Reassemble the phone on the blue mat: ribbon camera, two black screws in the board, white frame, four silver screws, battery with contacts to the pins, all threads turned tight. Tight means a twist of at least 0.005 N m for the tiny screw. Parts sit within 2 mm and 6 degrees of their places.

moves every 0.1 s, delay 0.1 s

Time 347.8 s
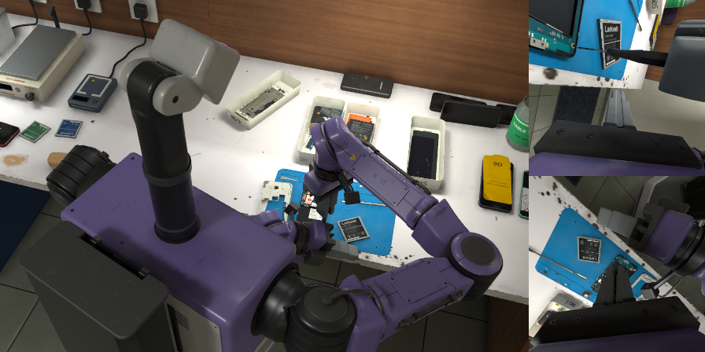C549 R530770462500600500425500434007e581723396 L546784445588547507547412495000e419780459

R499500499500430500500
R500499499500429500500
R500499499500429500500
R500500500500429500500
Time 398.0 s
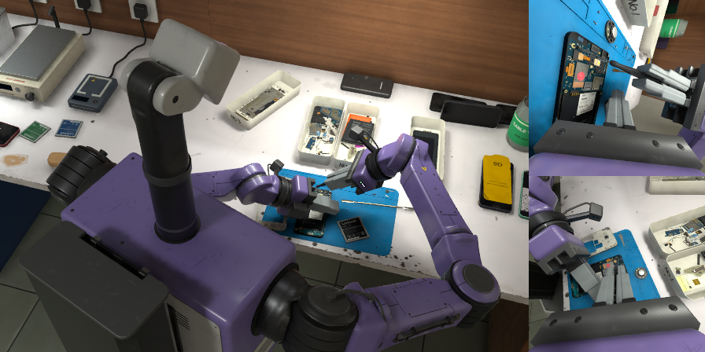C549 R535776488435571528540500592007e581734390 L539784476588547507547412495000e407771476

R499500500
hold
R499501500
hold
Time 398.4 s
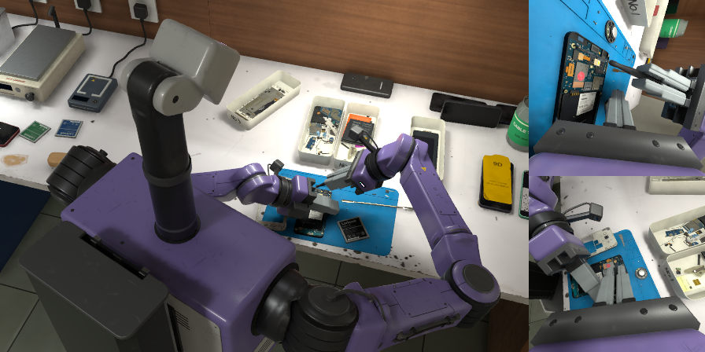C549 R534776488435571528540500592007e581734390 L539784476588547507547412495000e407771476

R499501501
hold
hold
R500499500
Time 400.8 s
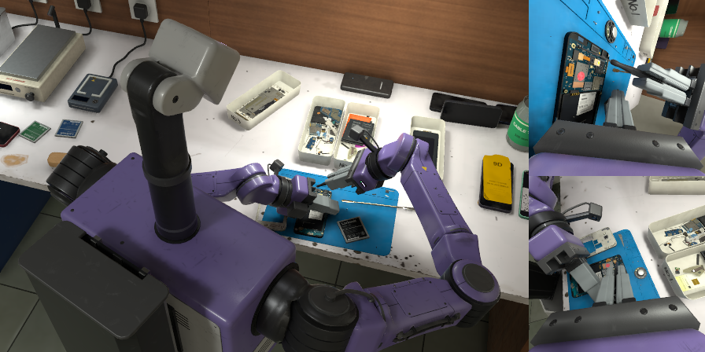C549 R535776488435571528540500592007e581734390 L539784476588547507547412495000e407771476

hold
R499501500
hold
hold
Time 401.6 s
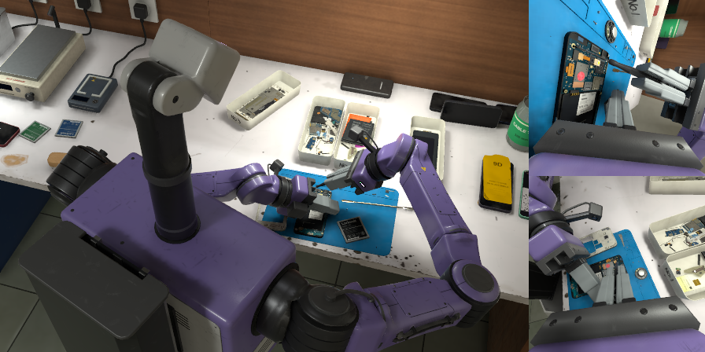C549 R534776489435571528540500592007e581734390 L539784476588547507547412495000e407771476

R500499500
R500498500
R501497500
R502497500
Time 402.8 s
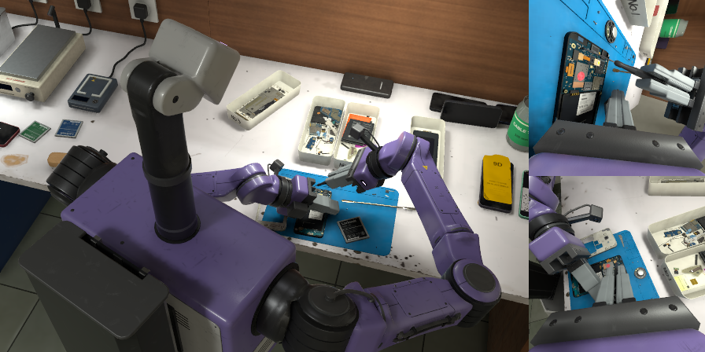C549 R535775488435571528540500592007e582733390 L539784476588547507547412495000e407771476

hold
R500501500
R500503499
hold
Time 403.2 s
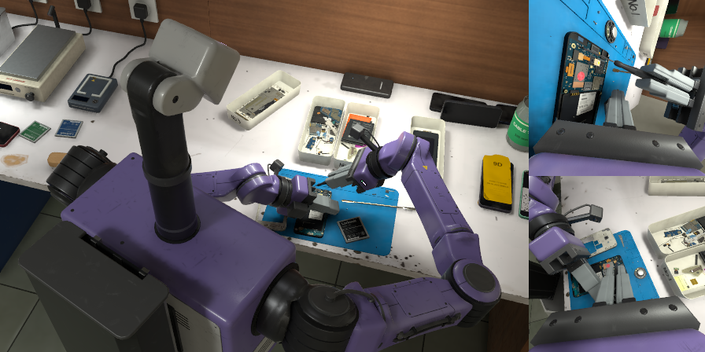C549 R535775488435571528540500592007e582733390 L539784476588547507547412495000e407771476

R500503499
hold
R500501501
R499501501
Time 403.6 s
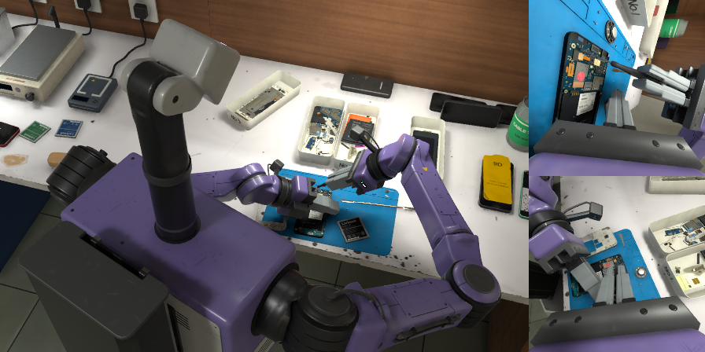C549 R535776488435571528540500592007e582734389 L539784476588547507547412495000e407771476

hold
hold
hold
hold
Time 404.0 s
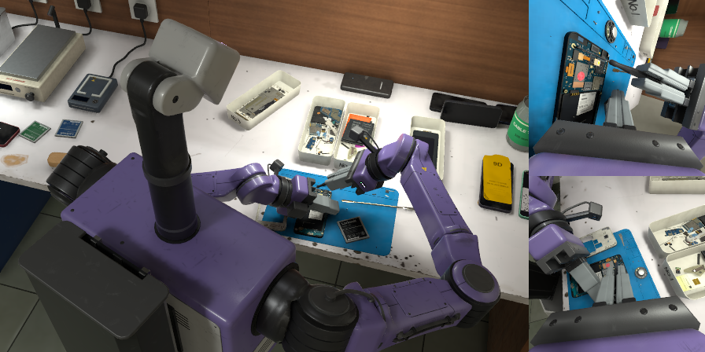C549 R535776488435571528540500592007e581734390 L539784476588547507547412495000e407771476

R499500500
hold
hold
hold
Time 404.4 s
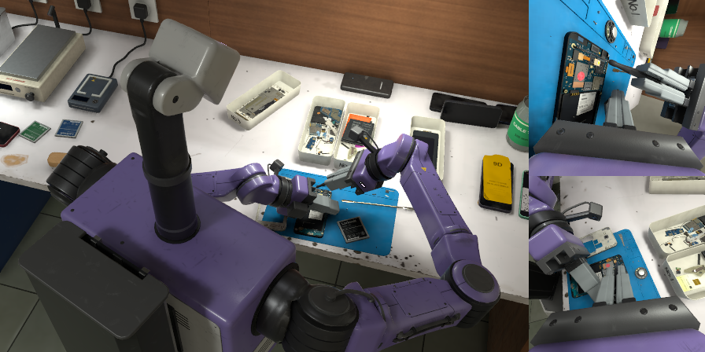C549 R535776488435571528540500592007e581734390 L539784476588547507547412495000e407771476

hold
R500499500
R500498500
R500497500
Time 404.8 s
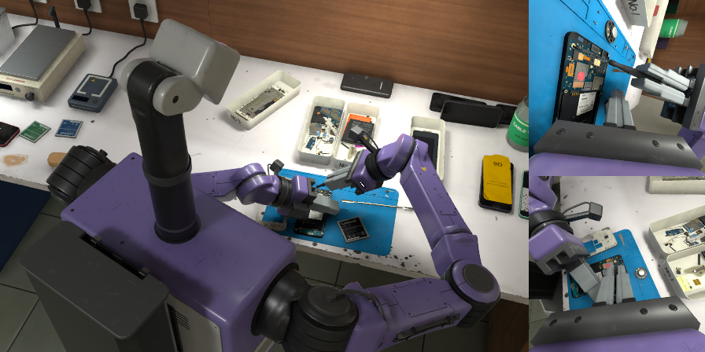C549 R534776488435571528540500592007e581734390 L539784476588547507547412495000e407771476

R501496500
R502496499
hold
hold
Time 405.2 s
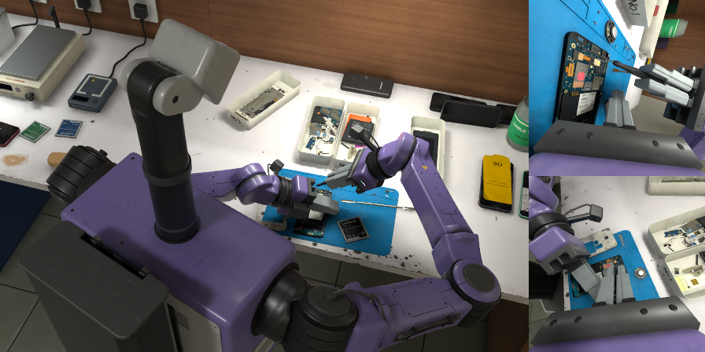C549 R535775488435571528540500592007e582733390 L539784476588547507547412495000e407771476

hold
hold
hold
hold
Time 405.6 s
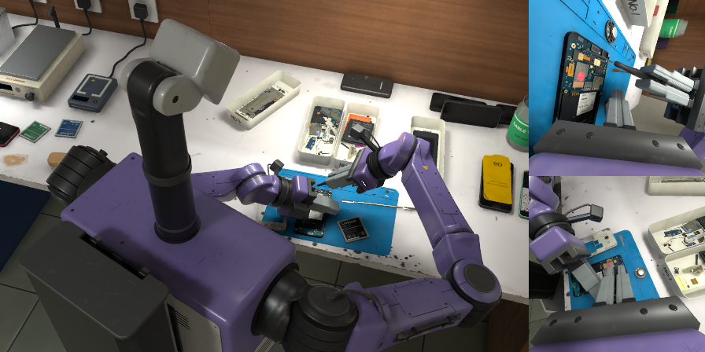C549 R535775488435571528540500592007e582733389 L539784476588547507547412495000e407771476

R499501500
R499502500
R499503500
R499503500
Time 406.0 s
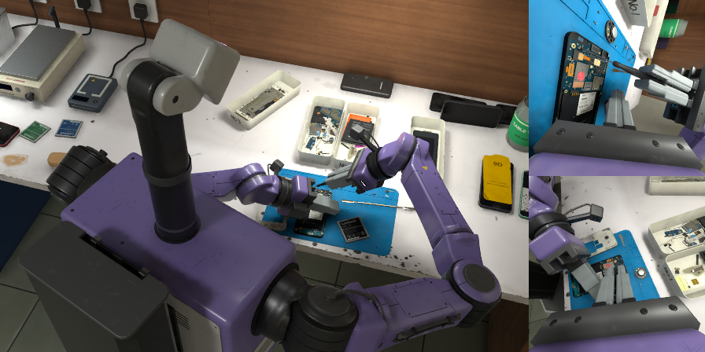C549 R535775488435571528540500592007e582733390 L539784476588547507547412495000e407771476

hold
hold
hold
R499500500
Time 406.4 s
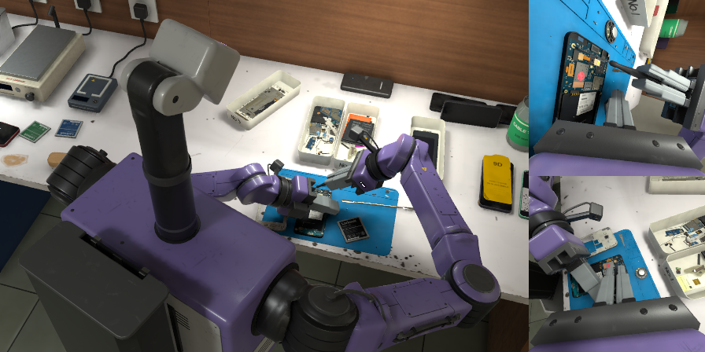C549 R535776488435571528540500592007e581734390 L539784476588547507547412495000e407771476

hold
R499500501
hold
R500500501
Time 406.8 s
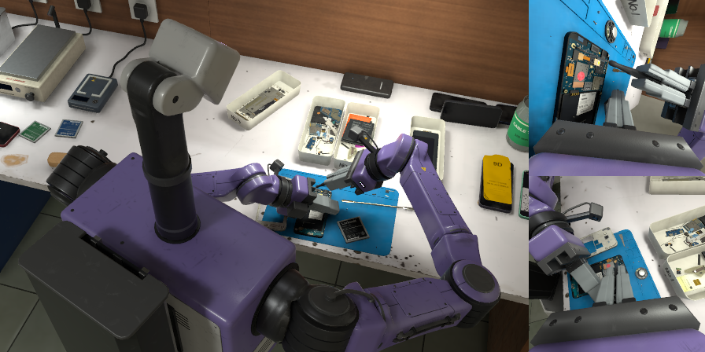C549 R534776488435571528540500592007e581734390 L539784476588547507547412495000e407771476

R500501500
R499501500
hold
hold
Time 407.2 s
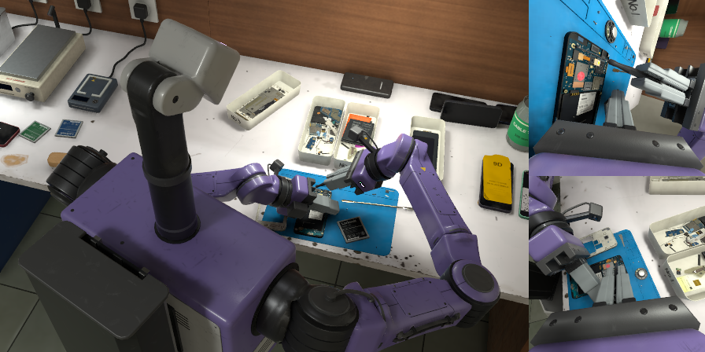C549 R534776488435570528540500592007e581734390 L539784476588547507547412495000e407771476

R500499500
R501498500
R501496500
R501496499
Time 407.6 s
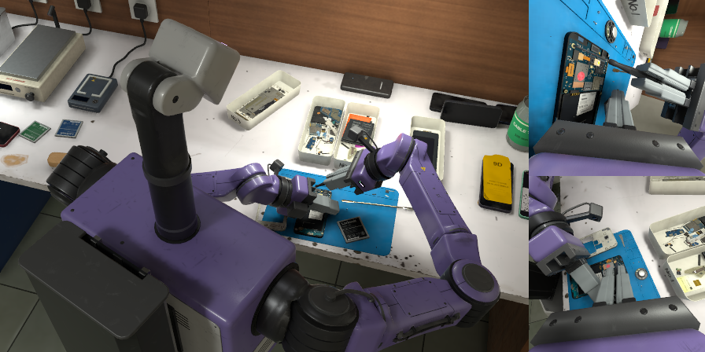C549 R534776488435571528540500592007e581734390 L539784476588547507547412495000e407771476

R501496499
hold
R501498500
hold
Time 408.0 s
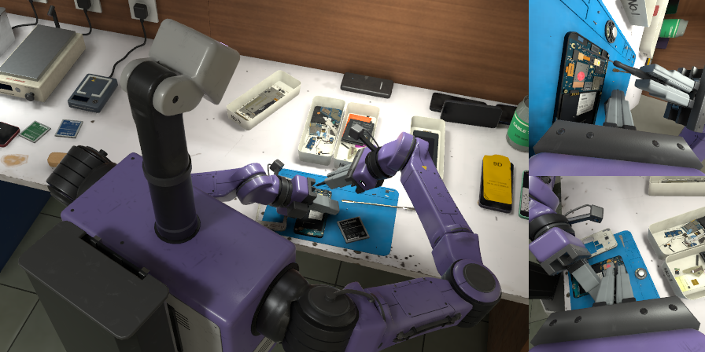C549 R535775488435571528540500592007e582733390 L539784476588547507547412495000e407771476

hold
hold
R497497501506489490500
R493495502512477480500
R490492504516468472500
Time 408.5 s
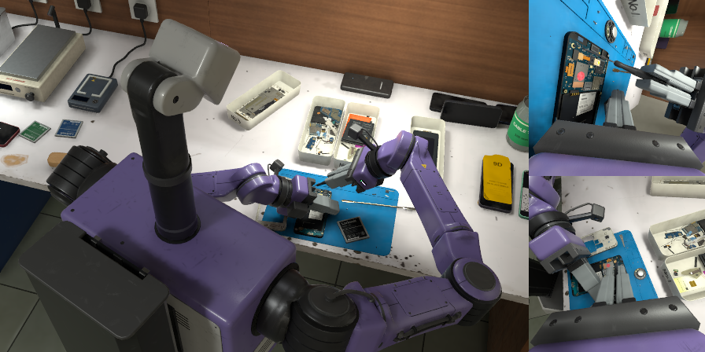C549 R534775488437573527534495594007e582733390 L539785476588547507547412495000e407771476

R489492505515465470500
R489492505513463471500e490474528
R489493505511462472500
R488494505508460473500
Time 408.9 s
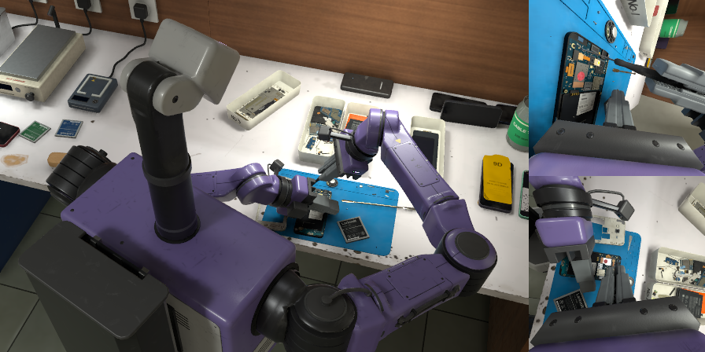C549 R530772490456588518486473595007e580723399 L539784476588547507547412495000e407771476

R487494506506459474500
R487495506503458475500
R487496506501458476500
R487497505498457478500
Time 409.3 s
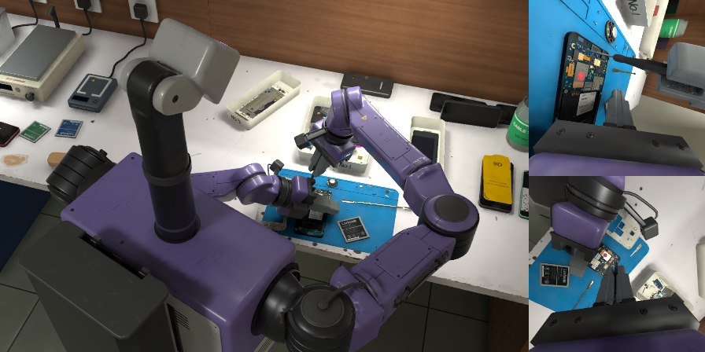C549 R526770492479597508435480573007e573713410 L539784476588547507547412495000e407771476

R488498505496459480500
R491499504497472486500
R495499502498486493500
hold
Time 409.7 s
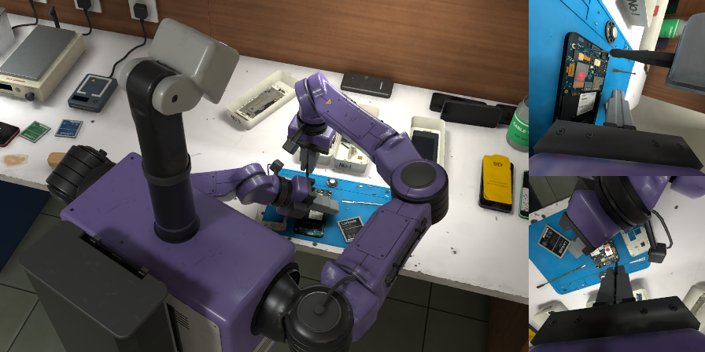C549 R522770494500600500408500539007e562704420 L538784476588547507547412495000e407771476

hold
R500500500
hold
hold
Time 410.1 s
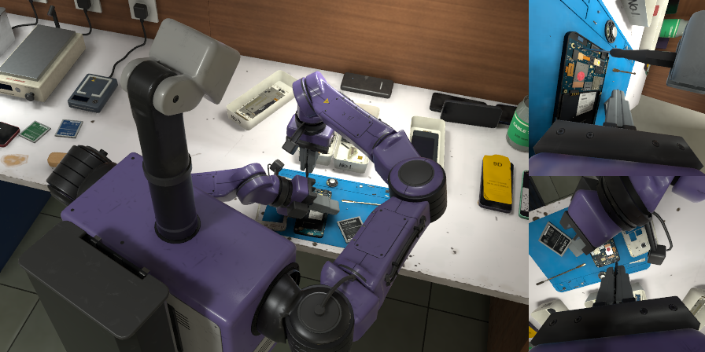C549 R522769494500600500407500537007e561703420 L539784476588547507547412495000e407771476

hold
R500501500501492500500
R500503501501486500500
R500503501500486500500
R500503500
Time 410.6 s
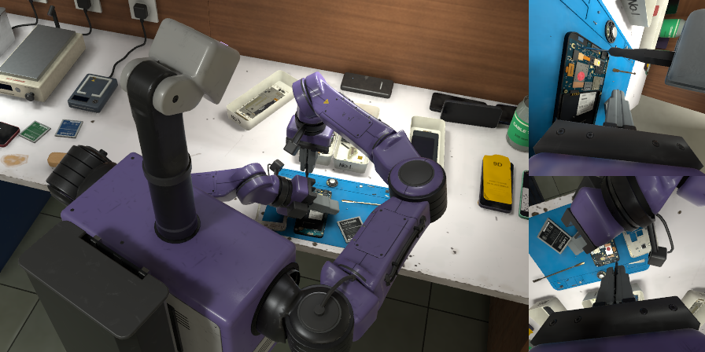C549 R522770494500600500405500530007e561703420 L539784476588547507547412495000e407771476

R500503500
R500503500500504500500
R500502500500525500500
R500501500500548500500
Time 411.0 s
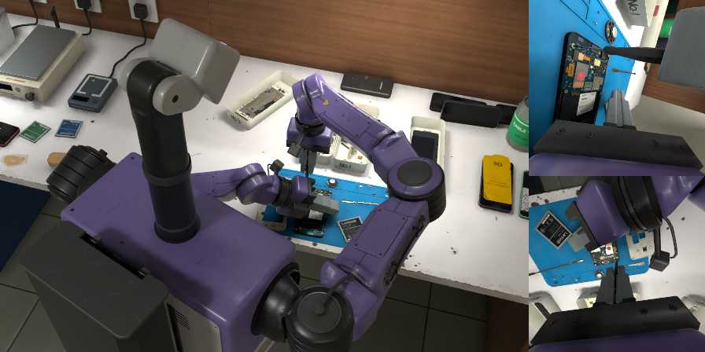C549 R522771494500600500403500525007e561704421 L539784476588547507547412495000e407771476

R500501500500565500500e503509498
R500501500500571500500
R500501500500572500500
R500501500501573500500
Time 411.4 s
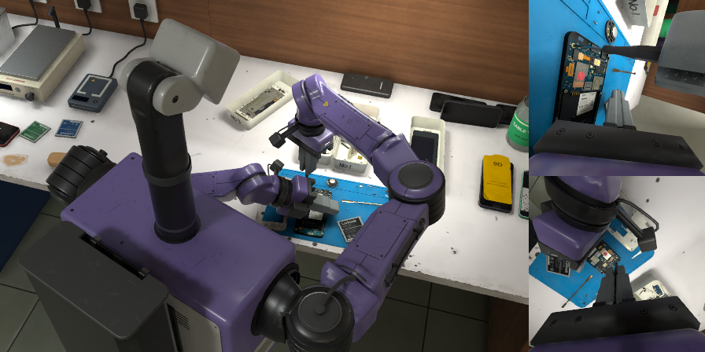C549 R522771494500600500439501579007e561706421 L539784476588547507547412495000e407771476

R500501499501573500500e504514498
R500501499501573500500
R500501500501572500500
R500501500500572501500
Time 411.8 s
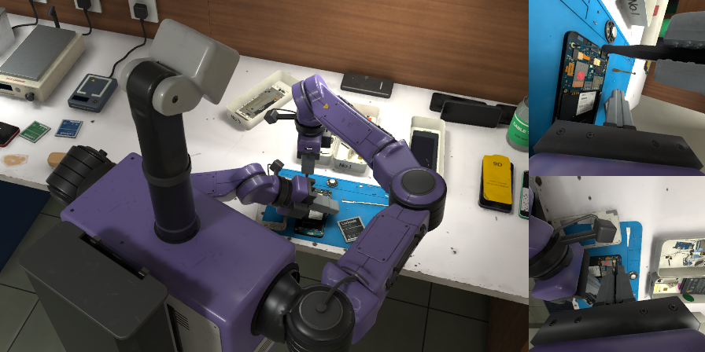C549 R522771494501600500523500597007e562710420 L539784476588547507547412495000e407771476

R500501500500573500500
R500501500500573500500
R499501500501573500500
R500501501501572500500e500517499
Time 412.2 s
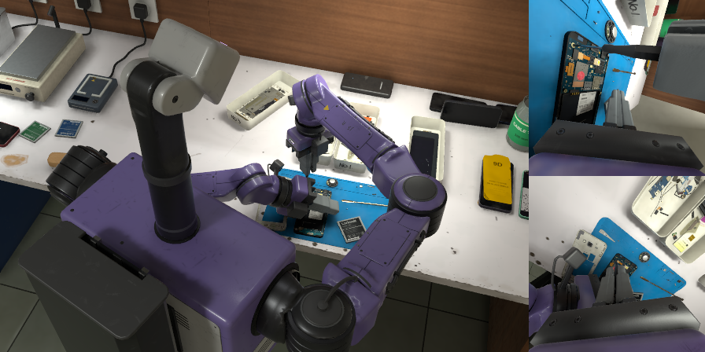C549 R522771494500600499590500545007e562713420 L539784476588547507547412495000e407771476

R500501501501573500500
R500501501500573500500
R500501501500573500500
R500501501500572500500
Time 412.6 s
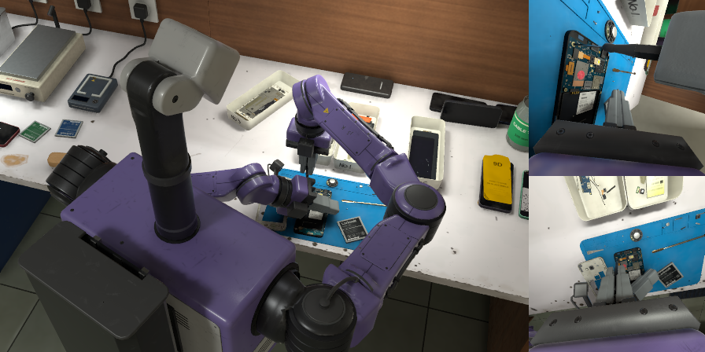C549 R522771494500600500591500459007e562719420 L539784476588547507547412495000e407771476

R500501501500572500500
R500501500500573500500
R500501500500573500500e495519500
R500501500500573500500
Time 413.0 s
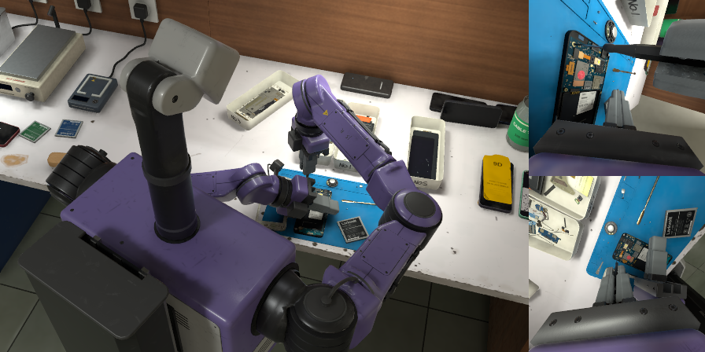C549 R522771494500600500527500404007e561724420 L539784476588547507547412495000e407771476

R500501501500572500500
R500501501500572500500
R500501500499572500500
R500501500500569500500
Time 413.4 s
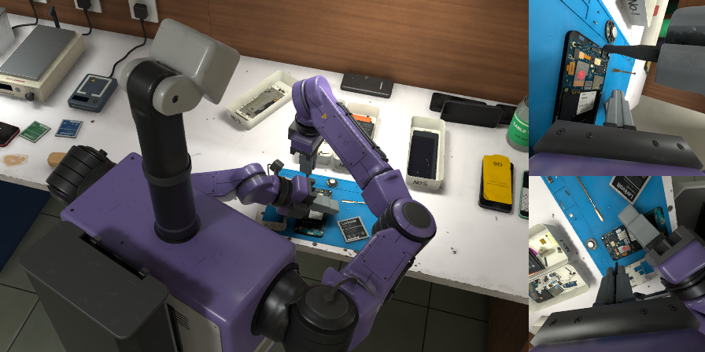C549 R522771494500600501443500418007e559730420 L539784476588547507547412495000e407771476

R500501500500549500500
hold
hold
hold
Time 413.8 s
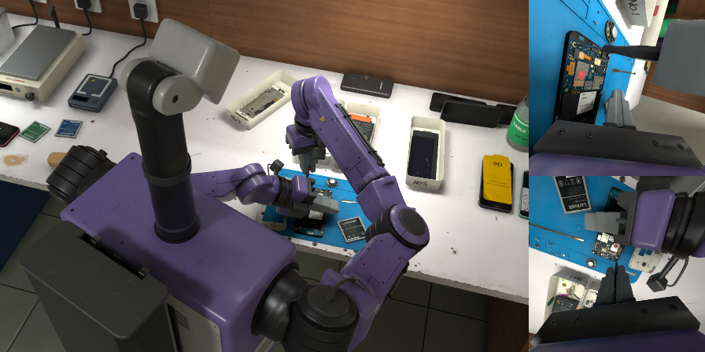C549 R522771494500600501405501469007e557734420 L539784476588547507547412495000e407771476

hold
R500499500
R500497500
R500496500499494500500
R500496500500486500500
R500498500500467500500
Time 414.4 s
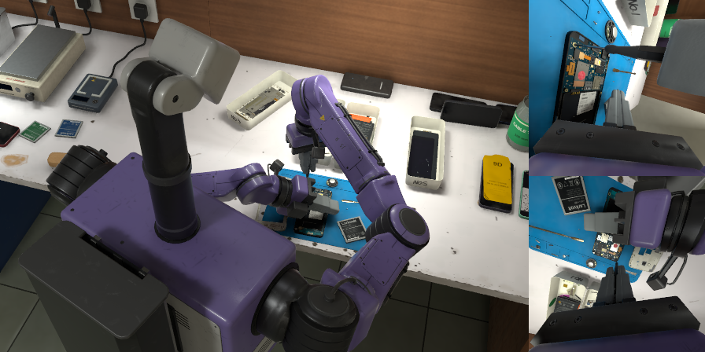C549 R522771494500600500405500468007e557733420 L539785476588547507547412495000e407771476

R500499500500450500500
R500500500500438500500
R500500499500434500500
R500500499500433500500
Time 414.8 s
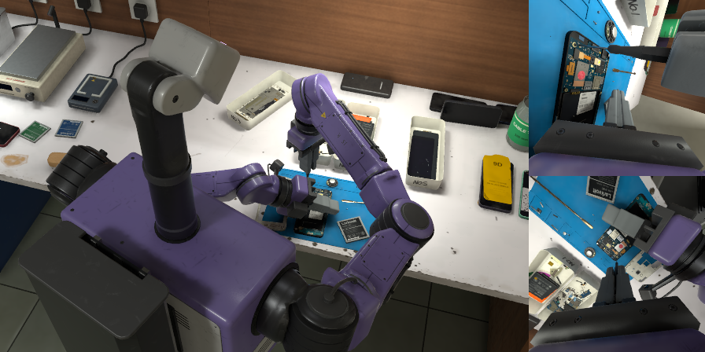C549 R522770494500600500433500426007e559729420 L539784476588547507547412495000e407771476

R500499499500433500500e504488501
R500499500500433500500
R500500500500433500500
R500500500500433500500
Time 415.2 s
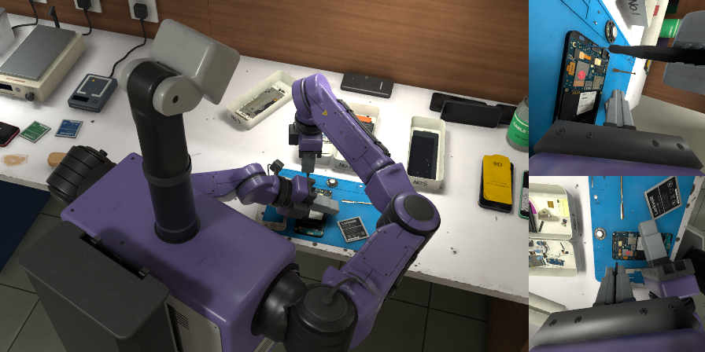C549 R522770494500600500508500400007e561725420 L539785476588547507547412495000e407771476

R500500499500433500500
R500499499500433501500
R500499500500433500500
R500500500500433500500
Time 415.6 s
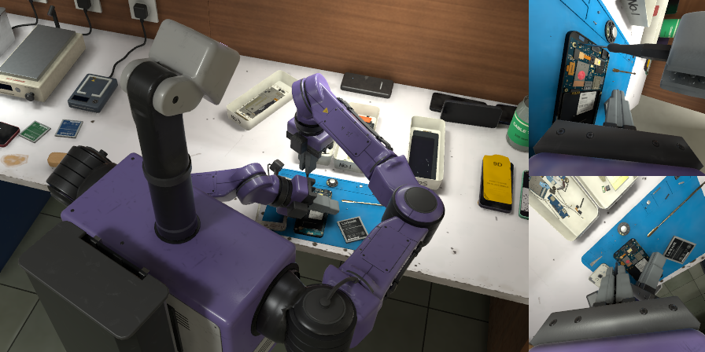C549 R522770494500600500578500437007e562719420 L539784476588547507547412495000e407771476

R500500500500433500500
R501500500500433500500
R501500500500433500500e501491499
R501499500500433500500
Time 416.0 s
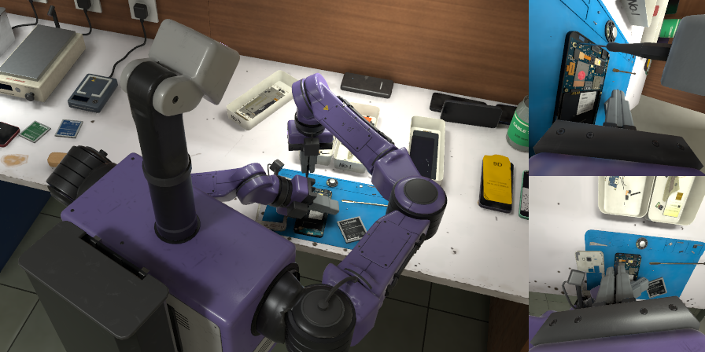C549 R522770494500600500599500514007e562714420 L539784476588547507547412495000e407771476

R500499500500433500500
R500499500500433500500 L500500500
R500500500500433500500
R500500500500433500500
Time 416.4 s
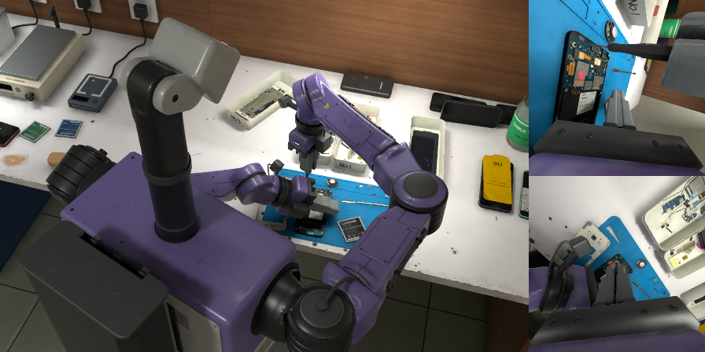C549 R522770494500600500558500581007e562710420 L539784476588547507547412495000e407771475

R500500500499433500500
R500500500499433500500e497493502
R500500501500433500500
R500500501500433500500
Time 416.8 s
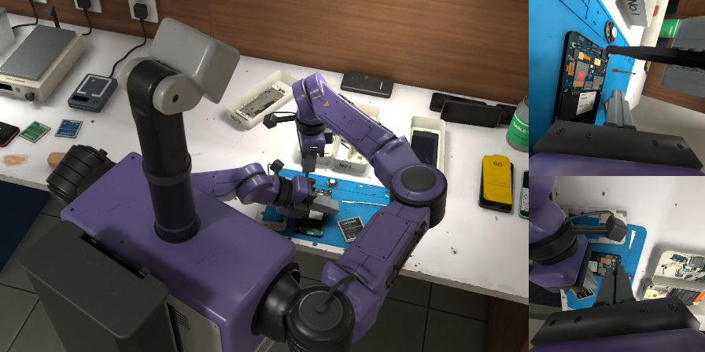C549 R522770494500600500481500598007e562707420 L539784476588547507547412495000e407771476

R500501501500436500500
R500502500500455500500
R500503500500481500500
R500503500500518500500
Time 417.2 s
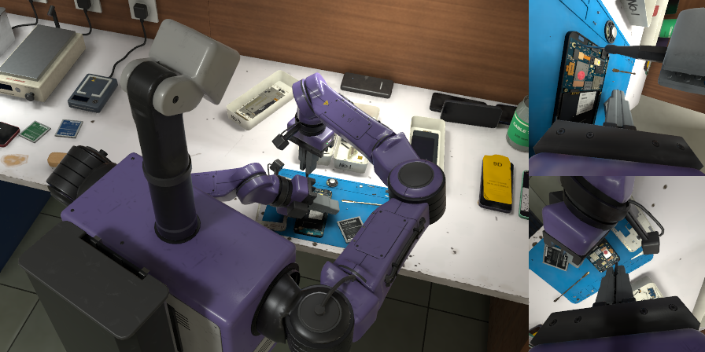C549 R522771494500600500419500559007e561705421 L539784476588547507547412495000e407771476

R500503499500547500500
R500502499500566500500
R500502499500573500500e502513500
R500502499500574501500
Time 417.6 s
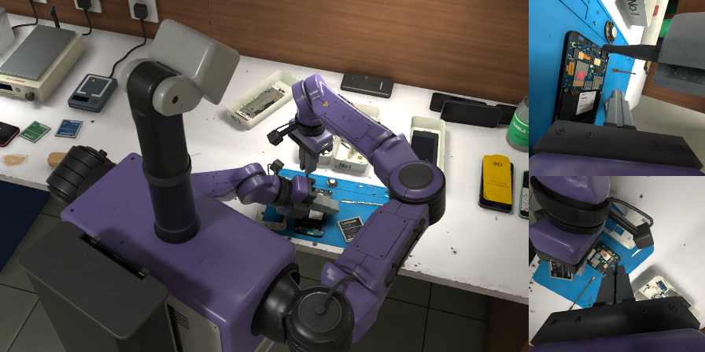C549 R522771494501600500447500585007e561706421 L539784476588547507547412495000e407771476

R500502499500574501500
R500502499500574501500
R499502500500574500500
R499502500500574500500
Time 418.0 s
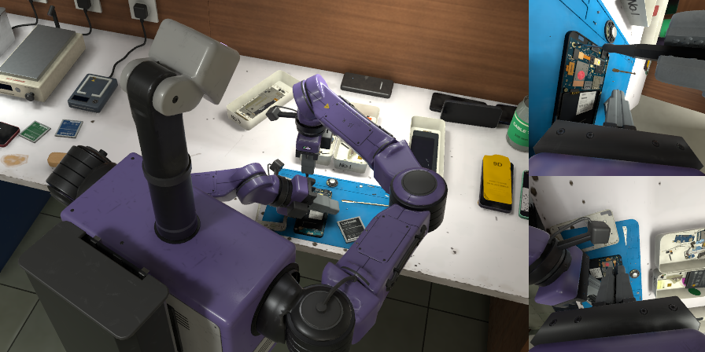C549 R522771494500600500533500595007e562710420 L539784476588547507547412495000e407771476

R499502500500574500500e501516499 Le501500500
R500502500500574500500
R500502500500574501500
R500502500500574500500
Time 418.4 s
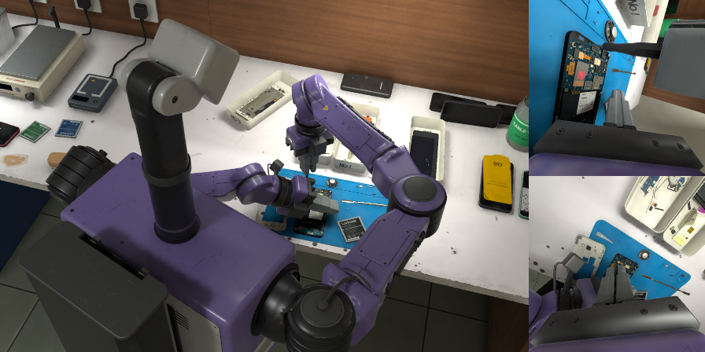C549 R522771494500600500594500535007e562714420 L539784476588547507547412495000e407771476

R500502500500574500500
R500502500500574500500
R500502500500575500500e498518499
R500503500500575500500
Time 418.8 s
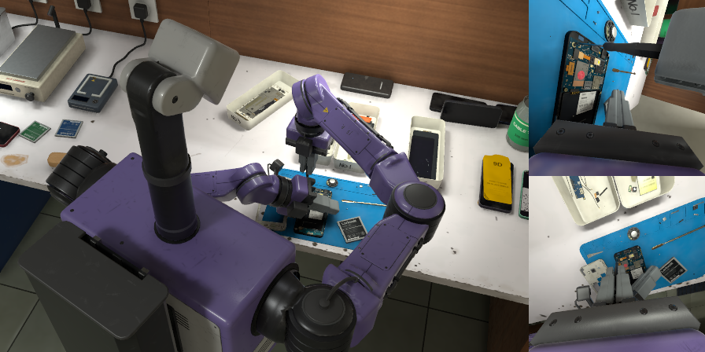C549 R522771494500600500586500449007e562718420 L539784476588547507547412495000e407771476

R499503500500574500500
R499503500500574500500
R499504500500574501500
R500504500500574501500
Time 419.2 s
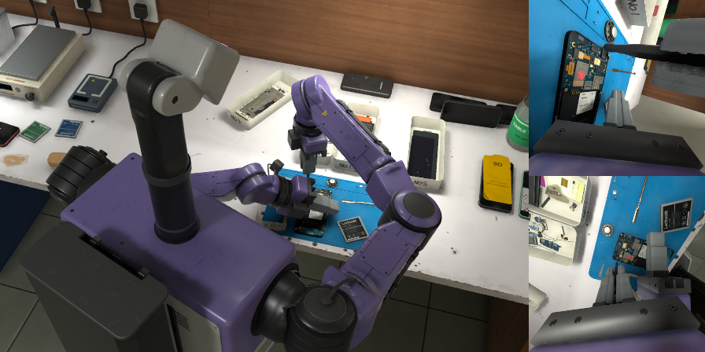C549 R522771494501600500515500401007e561724420 L539784476588547507547412495000e407771476

R500504501500574501500
R500503501500574501500e492522499
R500503501500574501500
R500504500500574501500
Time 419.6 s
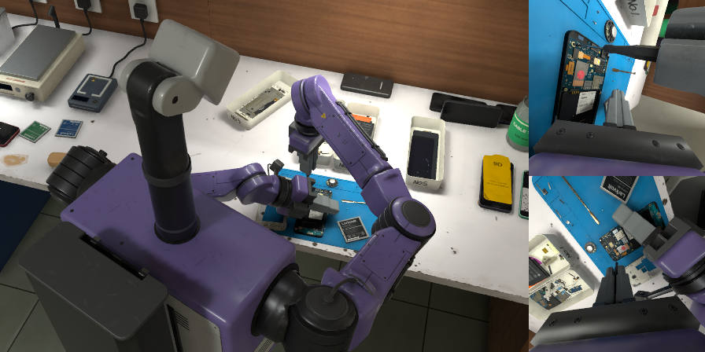C549 R522771494501600500433500426007e559729420 L539784476588547507547412495000e407771476

R500504500500570500500
R500504500500550500500
R500503500500526501500
hold
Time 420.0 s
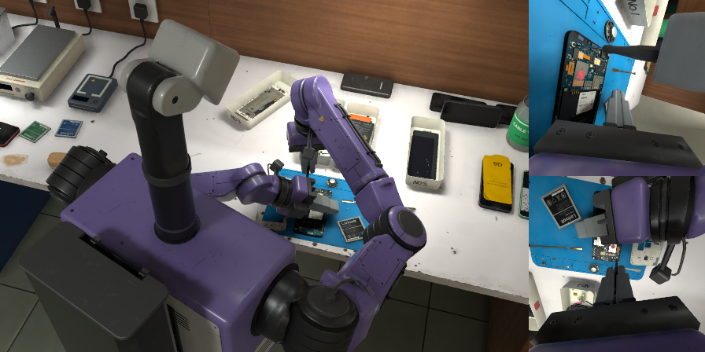C549 R522771494501600500400501497007e556735420 L539784476588547507547412495000e407771476

R500504500500502501500
hold
R500503500
R500500500
